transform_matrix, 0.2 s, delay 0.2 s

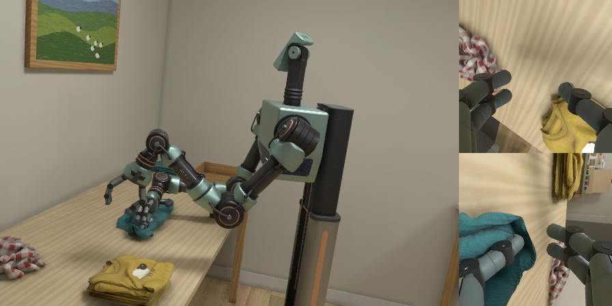R 542 27 63, 19 89 -41, 9 40 91, 24, tips 0 -21 146, 12 20 147, -12 20 147. L 600 205 187, 42 0 -91, -91 0 -42, 51, tips 0 34 146, 12 -34 147, -12 -34 147. Base. Camera 426 1512 646, -11 -97 -19, -99 9 12
right matrix: -0.978 0.086 0.192 0.542 0.210 0.400 0.892 0.027 0.000 0.912 -0.409 0.063; gripper: 0.024; thumb: 0.000 -0.021 0.146; index: 0.012 0.020 0.147; middle: -0.012 0.020 0.147
left matrix: -0.004 -0.906 0.423 0.600 -1.000 0.003 -0.003 0.205 0.001 -0.423 -0.906 0.187; gripper: 0.051; thumb: 0.000 0.034 0.146; index: 0.012 -0.034 0.147; middle: -0.012 -0.034 0.147
base: 0.000 0.000 0.000

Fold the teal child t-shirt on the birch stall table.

right matrix: -0.970 0.094 0.222 0.538 0.241 0.403 0.883 0.016 -0.006 0.910 -0.414 0.083; gripper: 0.035; thumb: 0.000 -0.027 0.146; index: 0.012 0.026 0.147; middle: -0.012 0.025 0.147
left matrix: -0.004 -0.906 0.423 0.600 -1.000 0.003 -0.003 0.205 0.002 -0.423 -0.906 0.187; gripper: 0.050; thumb: 0.000 0.035 0.146
